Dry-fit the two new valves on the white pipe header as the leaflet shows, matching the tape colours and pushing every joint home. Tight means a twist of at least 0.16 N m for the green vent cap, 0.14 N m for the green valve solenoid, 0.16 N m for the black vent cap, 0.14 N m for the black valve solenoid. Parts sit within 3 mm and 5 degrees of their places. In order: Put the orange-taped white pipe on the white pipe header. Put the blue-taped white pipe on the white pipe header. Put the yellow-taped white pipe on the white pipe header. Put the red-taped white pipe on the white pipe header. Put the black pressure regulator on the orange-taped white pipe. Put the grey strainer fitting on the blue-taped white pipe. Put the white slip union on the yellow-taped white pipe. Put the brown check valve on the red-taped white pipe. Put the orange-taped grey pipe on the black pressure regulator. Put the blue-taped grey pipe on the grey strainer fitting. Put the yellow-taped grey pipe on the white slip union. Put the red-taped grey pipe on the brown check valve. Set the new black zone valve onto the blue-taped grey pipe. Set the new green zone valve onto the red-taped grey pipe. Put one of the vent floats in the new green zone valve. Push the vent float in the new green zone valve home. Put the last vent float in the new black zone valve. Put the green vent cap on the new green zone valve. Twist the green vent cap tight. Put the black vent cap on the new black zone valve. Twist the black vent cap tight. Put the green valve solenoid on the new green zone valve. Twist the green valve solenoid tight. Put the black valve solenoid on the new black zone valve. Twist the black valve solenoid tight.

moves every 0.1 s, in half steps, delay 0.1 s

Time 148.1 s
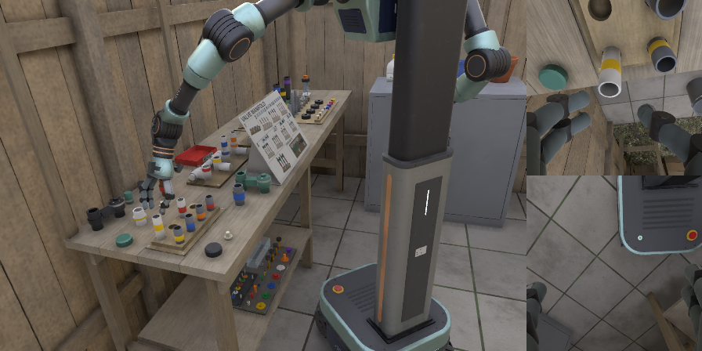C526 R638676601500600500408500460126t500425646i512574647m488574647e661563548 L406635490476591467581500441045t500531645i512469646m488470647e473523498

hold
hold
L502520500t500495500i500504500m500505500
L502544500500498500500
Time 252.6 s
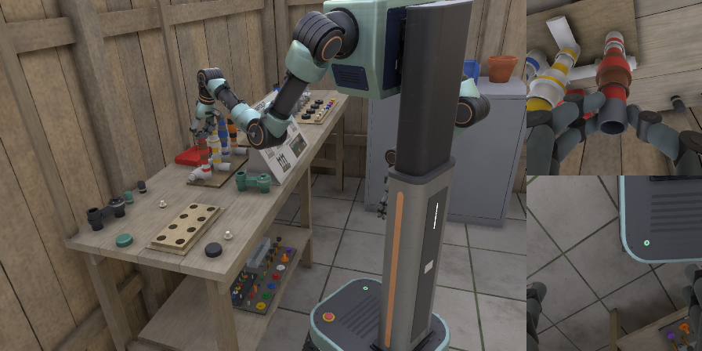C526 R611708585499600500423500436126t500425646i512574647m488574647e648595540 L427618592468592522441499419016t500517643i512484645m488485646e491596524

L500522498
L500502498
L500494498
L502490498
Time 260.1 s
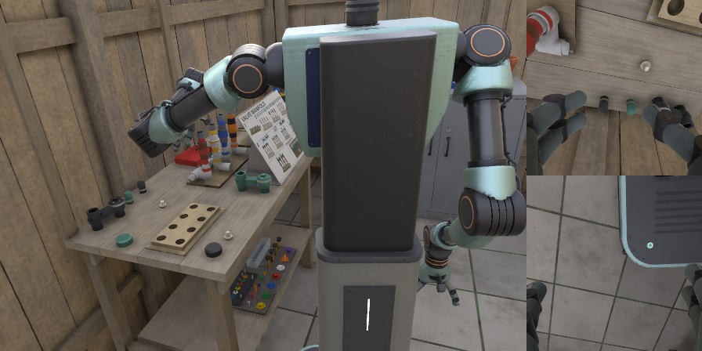C526 R605721469500600500400500508126t500425646i512574647m488574647e601607412 L414616564461592507481499402053t500536645i512466646m488466646e418579484

R500540500e499542498 L503538498e500542500
R500540500e499542498 L502538499e498542501
R500540500e500542500 L502540499e500542500
R502538499e500540500 L502536499e500540500
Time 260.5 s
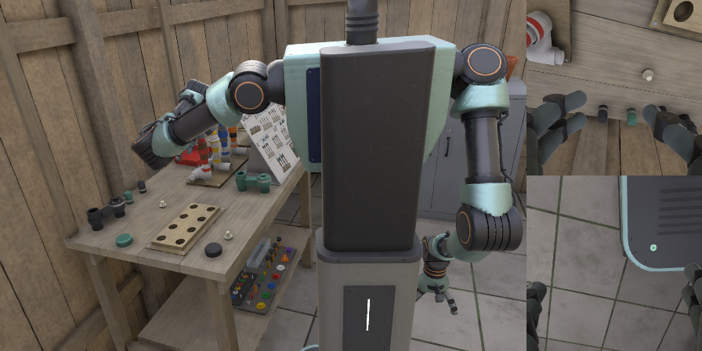C526 R605730469500600500400500508126t500425646i512574647m488574647e601616412 L414625563461592507481499402053t500536645i512466646m488466646e418588484

R502542499e500542500 L502538499e500542500
R502538499e500540497 L502534499e498540501
R502528499e500538493 L502526499e497534502
R502514499e500522493 L502512499e496520501
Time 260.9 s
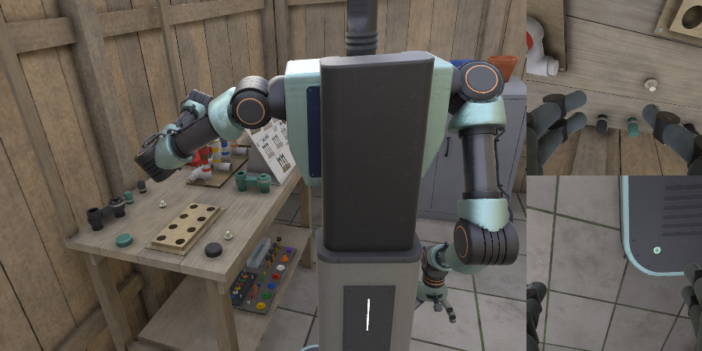C526 R605739469500600500400500508126t500425646i512574647m488574647e601625412 L414633564461592507481499402053t500536645i512466646m488466646e418596484

hold
hold
L503500498
hold
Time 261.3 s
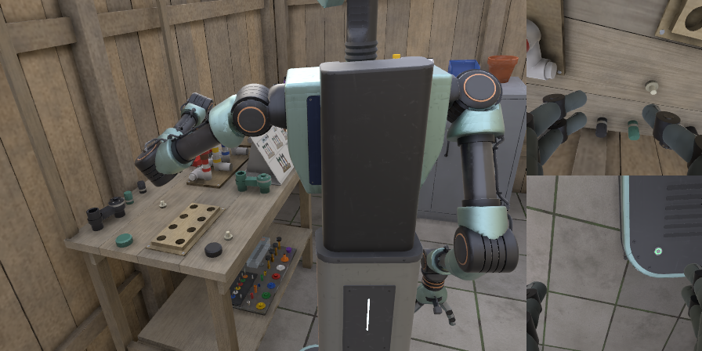C526 R605740468500600500400500508126t500425646i512574647m488574647e601628411 L414634564461592507481499402053t500536645i512466646m488466646e418599485

L502498499
L493490497500496500500
L480478497500490500500
L453478492501480502500
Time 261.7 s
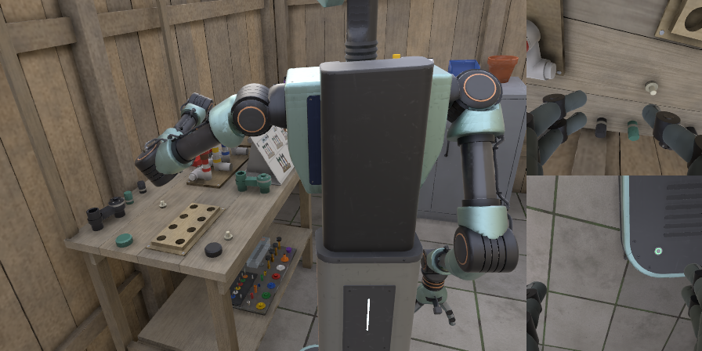C526 R605740469500600500400500508126t500425646i512574647m488574647e601628411 L413634563461592506482499402053t500536645i512466646m488466646e417598485

L417486488501468502500
L394498483501458502500
L390502481501452502500
L390506474500446503500
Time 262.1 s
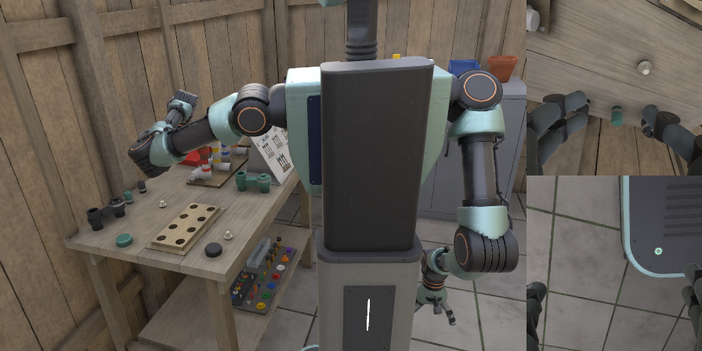C526 R605740469500600500400500508126t500425646i512574647m488574647e601628411 L398632562460591498503499400053t500536645i512466646m488466646e414592485

L394506463500444503500
L403506451500444503500
L407506436498442504500
L416506425498444504500
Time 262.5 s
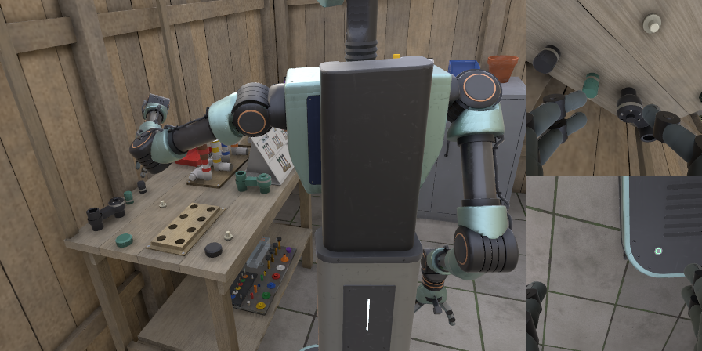C526 R605741469500600500400500508126t500425646i512574647m488574647e601628411 L375633555463591482542499409053t500536645i512466646m488466646e415590488

L423506417501446504500
L430510413501452504500
L436516415500458503500
L452522434498468501500
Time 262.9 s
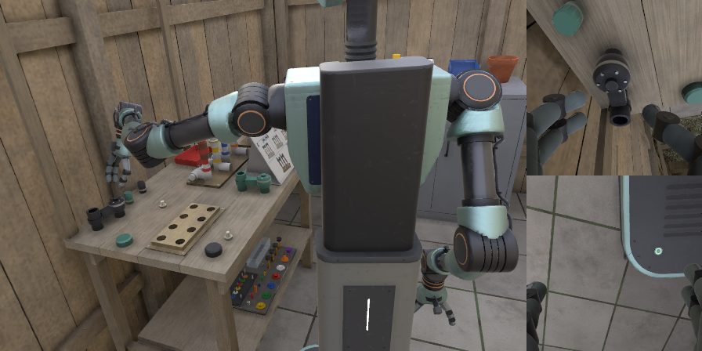C526 R605740469500600500400500508126t500425646i512574647m488574647e601628411 L357636538471590468574500432053t500536645i512466646m488466646e412585487

L472528461498480501500
L491522484498490501500
L499508496
hold
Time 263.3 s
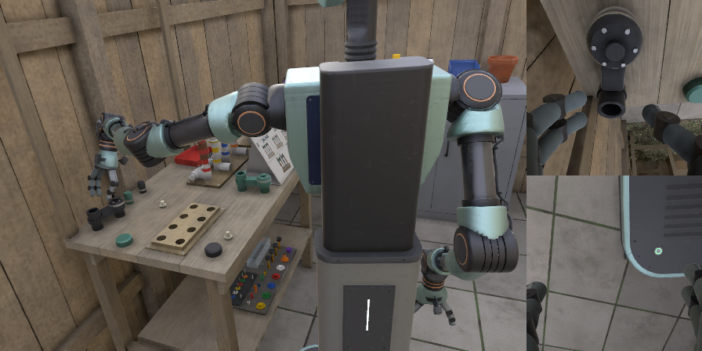C526 R605740469500600500400500508126t500425646i512574647m488574647e601628411 L350641528477590463584499446053t500536645i512466646m488466646e413586488

hold
hold
hold
hold
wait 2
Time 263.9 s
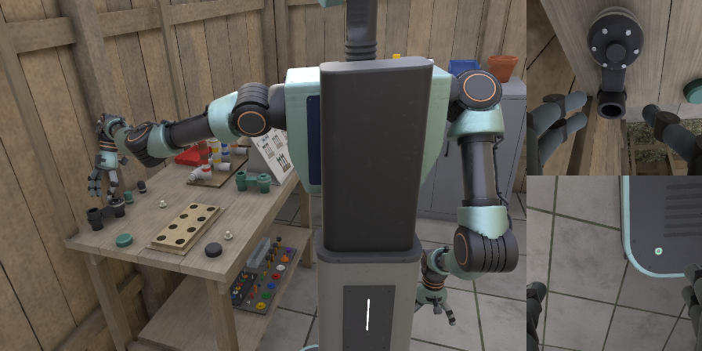C526 R605741469500600500400500508126t500425646i512574647m488574647e601628411 L350641528477590463584500446053t500536645i512466646m488466646e413586488

L502530499t500495500i500505500m500505500
L500560500503502500500
L503568500t500495500
L502552499t500495500i500504500m500505500
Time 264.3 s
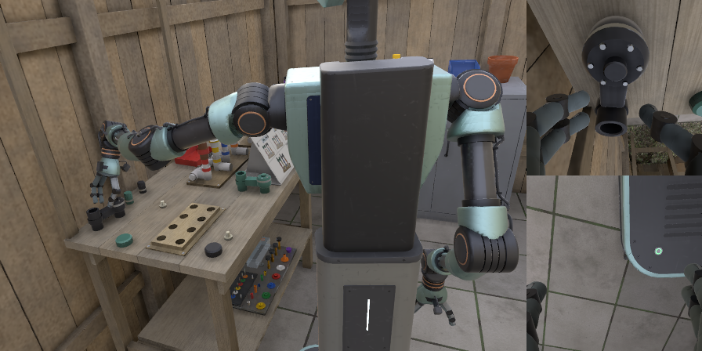C526 R605741469500600500400500508126t500425646i512574647m488574647e601628411 L349649529476590464584500446046t500532646i512470646m488469647e414589489

L502534499t500495500i500505500m500505500
L502516499t500495500m500505500
L502506499t500495500i500504500m500505500
Lt500495500i500504500m500505500
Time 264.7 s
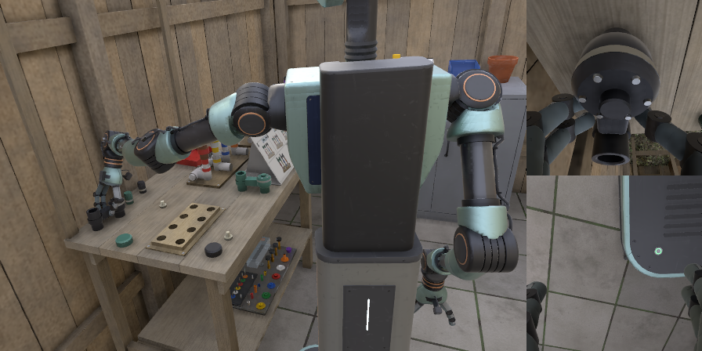C526 R605741469500600500400500508126t500425646i512574647m488574647e601628411 L349656529476590464584500446035t500526646i512474646m488474647e417592492

Lt500495500i500504500m500505500
Lt500495500i500504500m500505500
Lt500499500i500504500m500499500
Lt500494498i500504499m500505499
Lt500480491i500514495m500516494
Lt500468483i500524490m500526489
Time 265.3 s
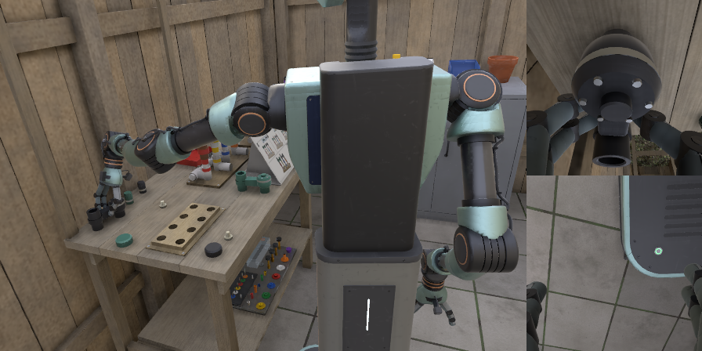C526 R605741469500600500400500508126t500425646i512574647m488574647e601628411 L349657529476590464584500446027t500522646i512478647m488478647e417592492

Lt500465480i500527488m500528487
hold
Lt500467482m500528488
hold
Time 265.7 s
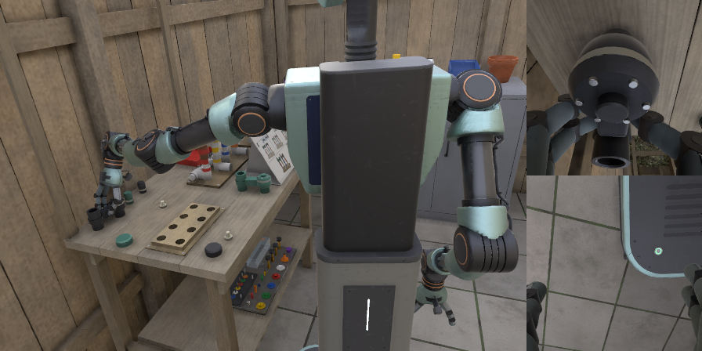C526 R605741469500600500400500508126t500425646i512574647m488574647e601628411 L349657529476590464584500446023t500519644i512479646m488479646e417592492

L503494498
hold
hold
hold
L502476499
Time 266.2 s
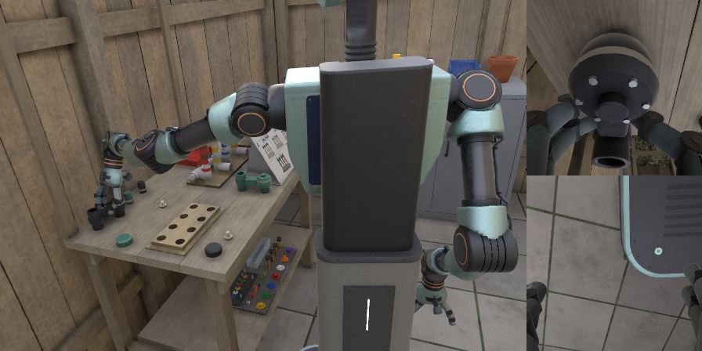C526 R605741469500600500400500508126t500425646i512574647m488574647e601628411 L350657529476590464584500446023t500519644i512479646m488479646e417592491

L503456500500504500500
L507430513500516500500
L513416532500532500500
L525432561500548500500
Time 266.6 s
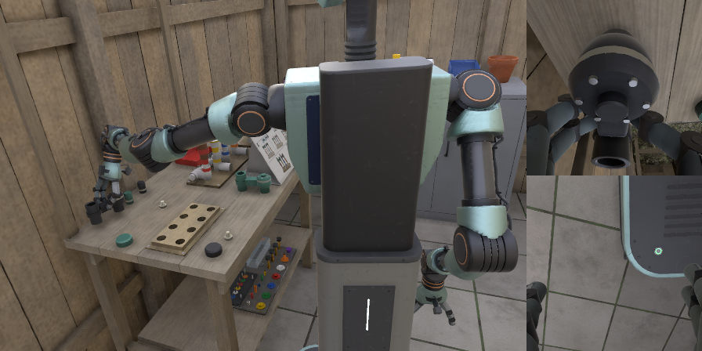C526 R605740469500600500400500508126t500425646i512574647m488574647e601628411 L350649530475590465581500442023t500519644i512479646m488479646e414589488

L534458584500558500500
L541478598500568500500
L546488595500572500500
L559490585500574500500
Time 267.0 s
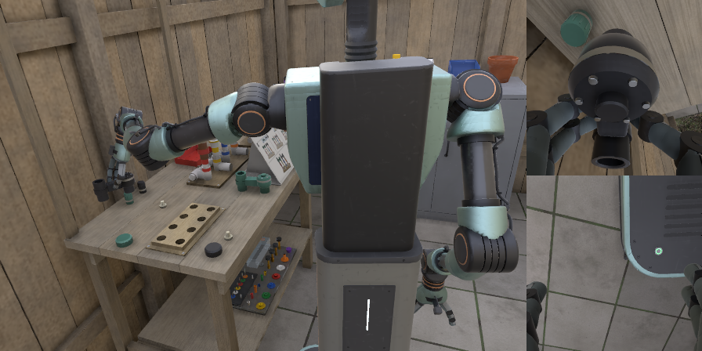C526 R605741469500600500400500508126t500425646i512574647m488574647e601628411 L356639546463590478551500414023t500519644i512479646m488479646e414589488

L573490573500574500500
L587490558501572502500
L597492546502572499500
L603498537500566497500
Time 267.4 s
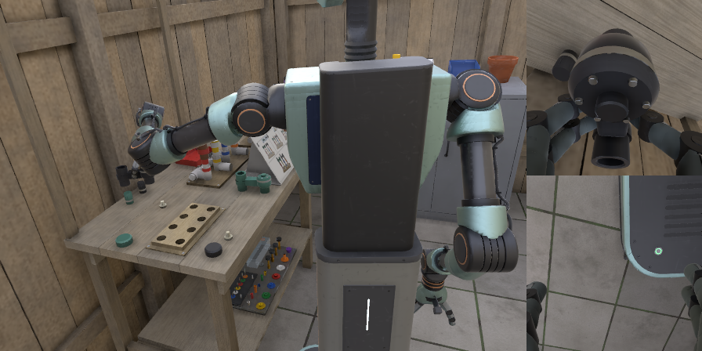C526 R605741469500600500400500508126t500425646i512574647m488574647e601628411 L371638563456590500499500400023t500519644i512479646m488479646e414590485

L595504530500554497500
L571516523502540499500
L538520512500524500500
L515514504
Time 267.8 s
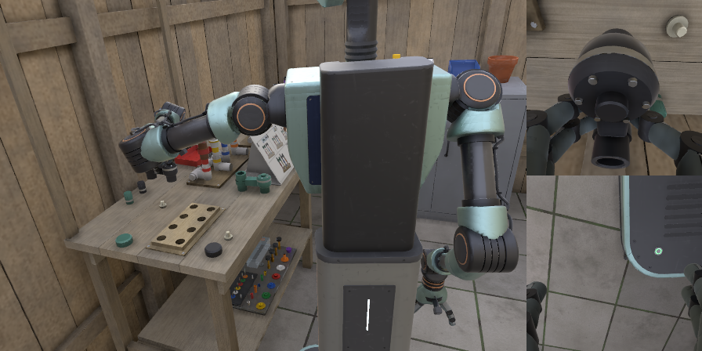C526 R605741469500600500400500508126t500425646i512574647m488574647e601628411 L390640570460590518459500409023t500519644i512479646m488479646e411587480

hold
hold
L500494497502500499500
hold
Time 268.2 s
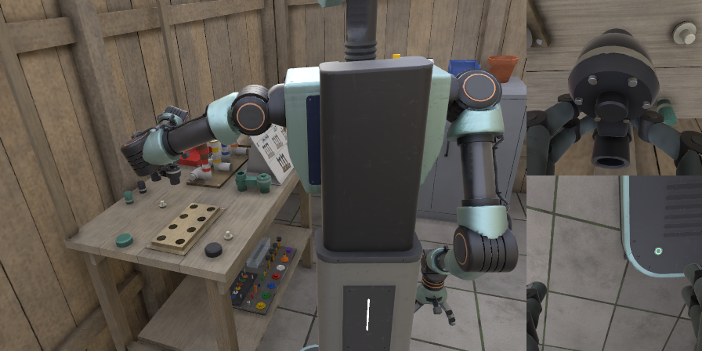C526 R605741469500600500400500508126t500425646i512574647m488574647e601628411 L391642571461590519455500410023t500519644i512479646m488479646e412589480

L503496498
hold
R500496500 L502490499t500468483i500527488m500529487
R500486500e500488500 L502482499e501490502
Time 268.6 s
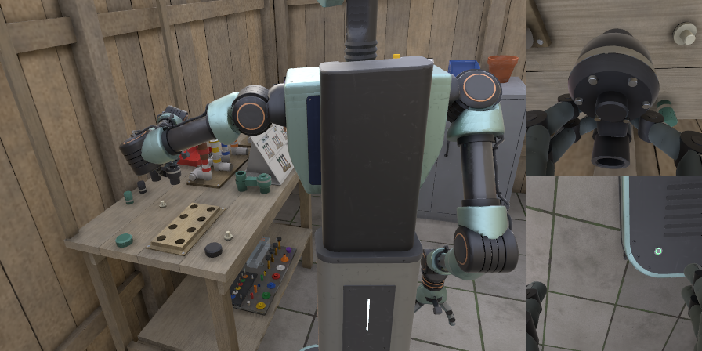C526 R605741469500600500400500508126t500425646i512574647m488574647e601628411 L392642571462590520455501411023t500519644i512479646m488479646e412588480

R502476499e500476500 L502472499e501480502
R502468499e500466503 L503464498e503470500
R502462499e498460501 L502456496e500460500
R502452499e499456498 L503448498e497452500
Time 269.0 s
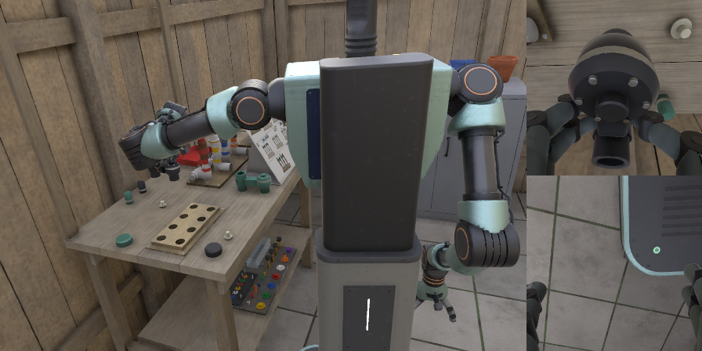C526 R605736469500600500400500508126t500425646i512574647m488574647e601623411 L391638571461590520455500411023t500520644i512479646m488479646e412584480

R502444499e500452493 L502440499e496446501
R502450499e499454496 L503446498e498452501
R502458499e498458501 L502452496e500456500
R500456500e500456500 L503452498e500456500
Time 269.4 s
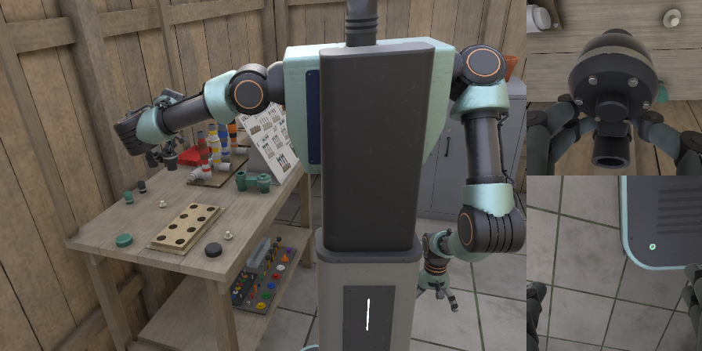C526 R605725469500600500400500508126t500425646i512574647m488574647e601613410 L391627571461590520455500411023t500520644i512479646m488479646e411573480

R500454500e499456498 L502450499e500456500
R500458497e500458500 L502454499e500460500
R502460499e500458500 L500456497e500460500
R502460499e500458500 L503454498e500458500
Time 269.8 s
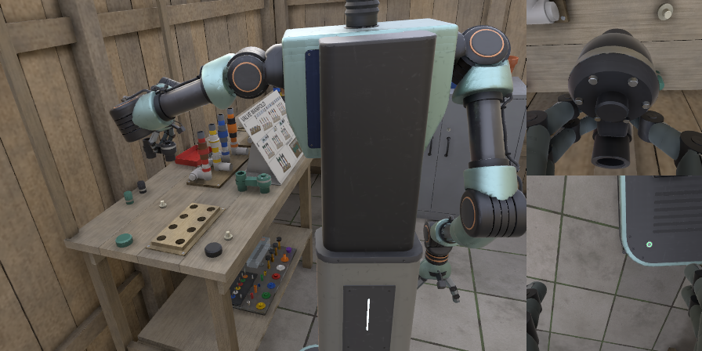C526 R605716469500600500400500508126t500425646i512574647m488574647e601604410 L391618571461590520455500411023t500520644i512479646m488479646e411564480

R502460499e498460501 L503456498e500460500
R502458499e500458500 L503454498e500460500
R502458499e500458500 L502454499e500460500
R502458499e500458500 L503452498e500458500
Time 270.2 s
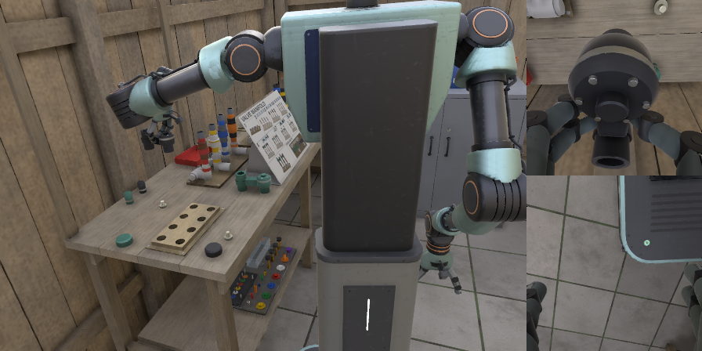C526 R605707469500600500400500508126t500425646i512574647m488574647e601595410 L391609571461590520455500410023t500520644i512479646m488479646e411555480

R502458499e498458501 L502456496e500458500
R502458499e498458501 L502454496e500458500
R502458499e500458500 L503452498e500458500
R502458499e500458500 L503452498e500458500
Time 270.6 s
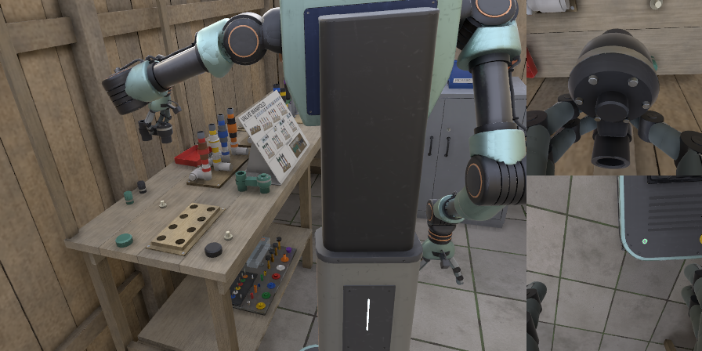C526 R605698469500600500400500508126t500425646i512574647m488574647e601586410 L391600571461590519455500410023t500520644i512479646m488479646e411546480

R502456499e500458500 L502454499e500458500
R502456499e499458498 L502454499e500458500
R502460499e498460501 L503456498e500460500
R502460499e498458501 L503454498e500458500
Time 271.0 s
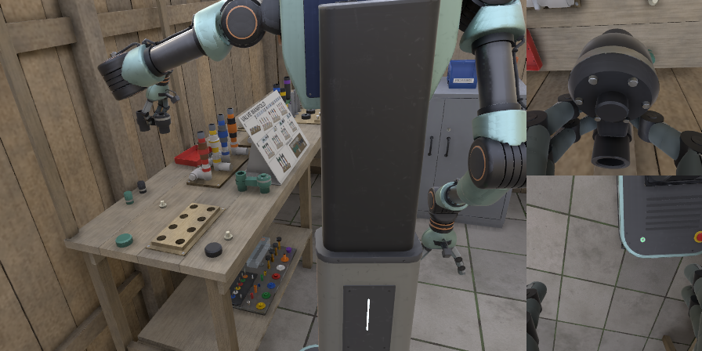C526 R605689469500600500400500508126t500425646i512574647m488574647e601577410 L391591571462590520455500411023t500520644i512479646m488479646e411537480

R502458499e498458501 L503454498e500458500
R502456499e500456500 L503452498e500456500
R500462497e500458503 L503456498e503462500
R502470499e500462507 L502464496t500469484i500528487e504468499
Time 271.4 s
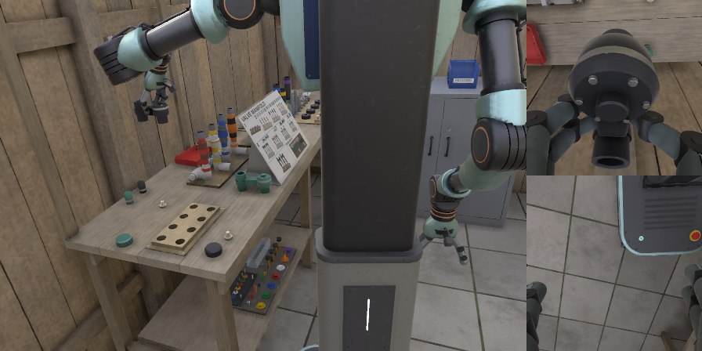C526 R605680469500600500400500508126t500425646i512574647m488574647e601569410 L391582571461590520455500411023t500520644i512479646m488479646e411528480

R502480499e499474506 L502476496e503480500
R502488499e498488501 L503486498
hold
hold
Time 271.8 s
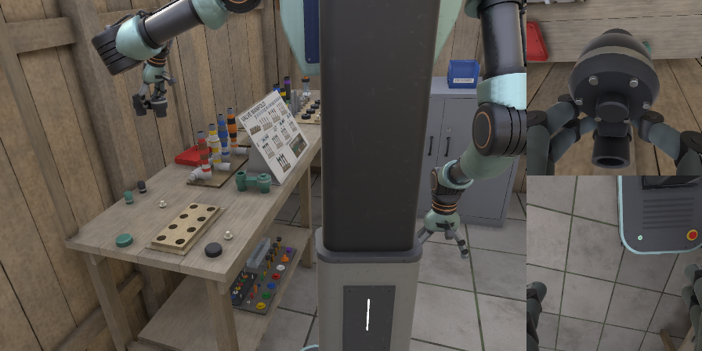C526 R605676469500600500400500508126t500425646i512574647m488574647e601563411 L391578571462590520455500410023t500520644i512479646m488479646e412523480

hold
hold
B505499500
B517496498
B534492496
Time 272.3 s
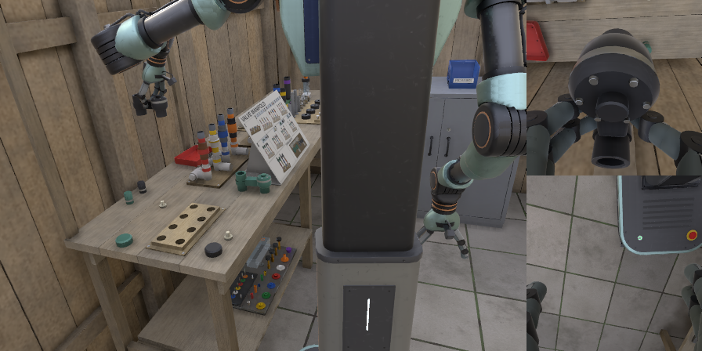C526 R605676469500600500400500508126t500425646i512574647m488574647e601563411 L391578571462590520455501411023t500520644i512479646m488479646e412523480

L505498511498500501500 B546489495
B550488495
B548488495
B537491496
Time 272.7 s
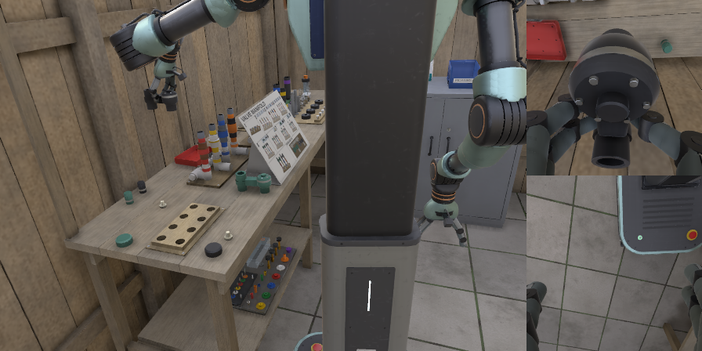C526 R611676485500600500400500509126t500425646i512574647m488574647e606563427 L399577589462590520454500411023t500520644i512479646m488479646e418524499

B520495498
hold
hold
hold
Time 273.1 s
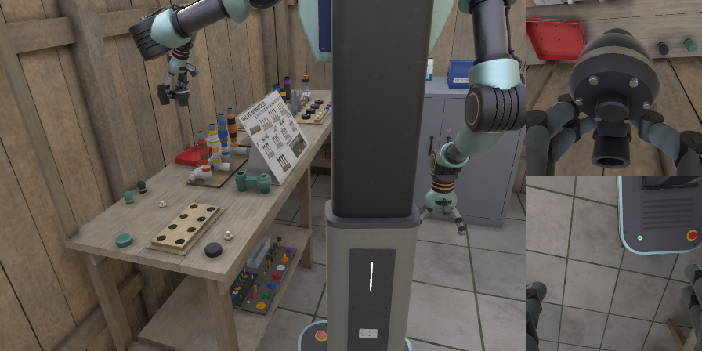C526 R615676496500600499401500510126t500425646i512574647m488574647e609562437 L404578603461590520454500411023t500520644i512479646m488479646e421521509

hold
hold
hold
hold
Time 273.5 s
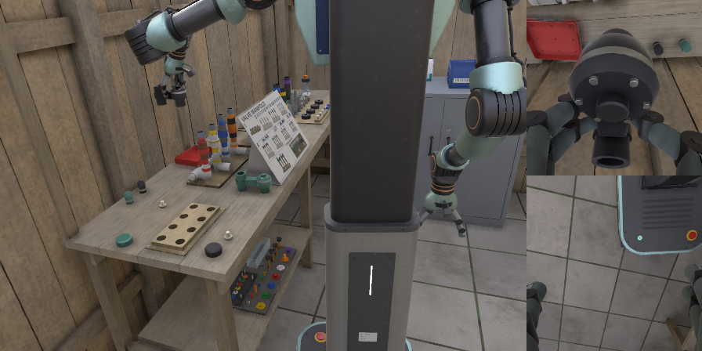C526 R614676494500600500401500510126t500425646i512574647m488574647e609563436 L403577600462590521454501411023t500520644i512479646m488479646e421523509

hold
hold
hold
L512486506500508500500
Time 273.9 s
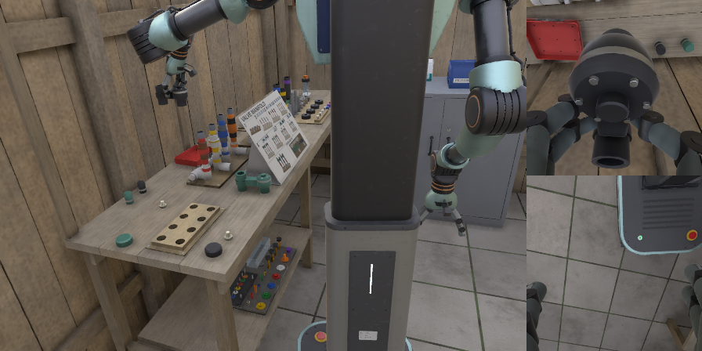C526 R615676494500600500401500510126t500425646i512574647m488574647e609563437 L403578601462590520454500411023t500520644i512479646m488479646e421523509

L523478520500518500500
L544486542500536500500
L562504559502552499500
L572516569502566499500
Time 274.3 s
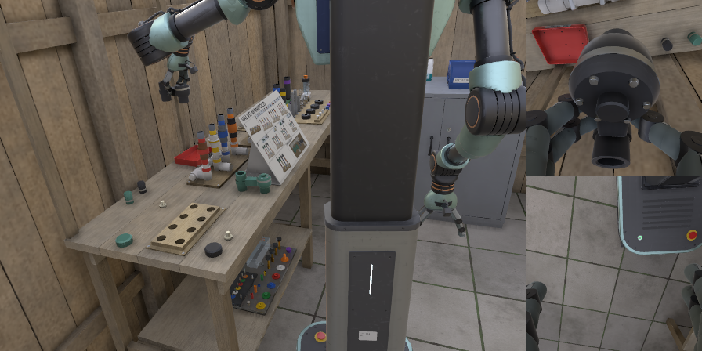C526 R615676494500600500401500510126t500425646i512574647m488574647e609563437 L407575605465590525442500419023t500520644i512479646m488479646e423526511

L570520570502574499500
L573522570502580499500
L574522572502584499500
L570520570500582500500
